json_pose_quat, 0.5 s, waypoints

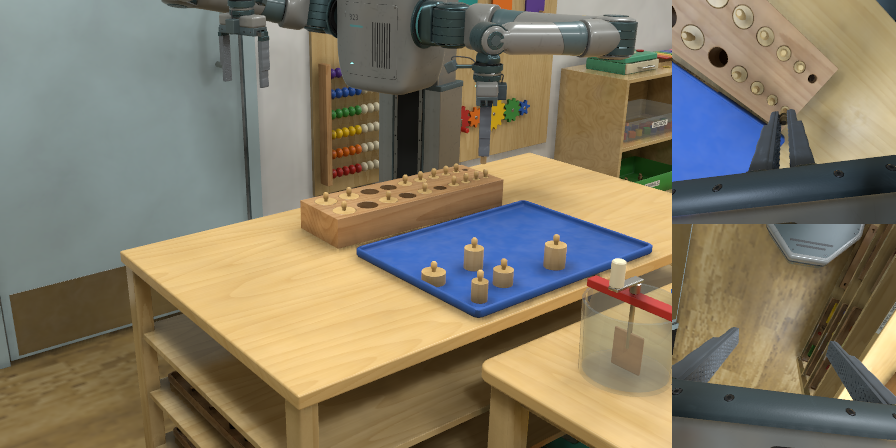R 511 -109 1017, 0 0 -100, 0 100 0, 128. L 332 508 895, 1 1 -100, -85 -53 -1, 11. Base. Camera 1993 1497 1432, -70 -62 -35, -66 76 -1
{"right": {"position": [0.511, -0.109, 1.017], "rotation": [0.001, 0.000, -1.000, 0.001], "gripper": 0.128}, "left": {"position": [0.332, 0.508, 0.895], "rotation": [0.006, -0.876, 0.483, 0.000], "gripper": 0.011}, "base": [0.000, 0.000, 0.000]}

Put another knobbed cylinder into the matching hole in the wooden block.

{"right": {"rotation": [0.001, 0.000, -1.000, 0.000]}, "left": {"position": [0.309, 0.445, 0.888], "rotation": [0.000, -0.876, 0.483, 0.000], "gripper": 0.000}}
